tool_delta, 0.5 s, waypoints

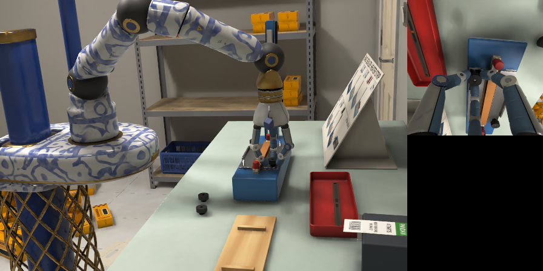R 143 407 1155, 0 100 0, -76 0 65, 23, tips 0 -18 148, 16 10 147, -19 10 147. Base. Camera 1367, -2 28 96, 100 7 0

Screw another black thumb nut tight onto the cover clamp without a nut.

R500500500500500575483t500509495i488492493m515492493 B500501500
